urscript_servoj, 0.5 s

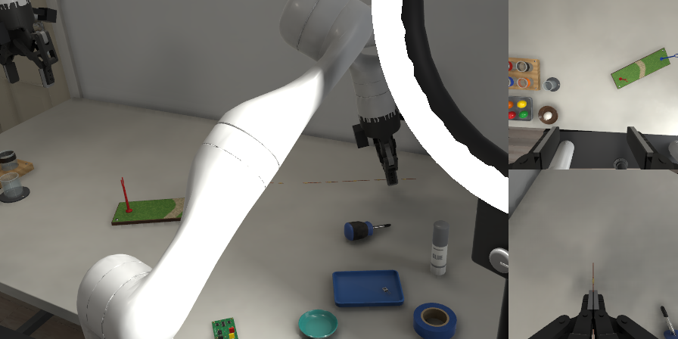R joints -17 58 -31 55 38 70 105, 722 -446 54, 8 -17 -98, -89 -45 0, 0. L joints -5 15 -38 80 9 88 147, 427 169 312, 0 0 -100, 0 -100 0, 85. Camera -303 -716 656, 76 44 -48, 45 -89 -9
servoj([-0.3028, 1.0209, -0.5338, 0.9560, 0.6686, 1.2156, 1.8265]) # right
rq_move(255) # right
servoj([-0.0833, 0.2682, -0.6683, 1.3984, 0.1656, 1.5300, 2.5684]) # left
rq_move(0) # left

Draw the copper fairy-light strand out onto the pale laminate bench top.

servoj([-0.3352, 1.1251, -0.5291, 0.7929, 0.6795, 1.2387, 1.9383]) # right
rq_move(254) # right
servoj([-0.0827, 0.2693, -0.6683, 1.3973, 0.1659, 1.5314, 2.5680]) # left
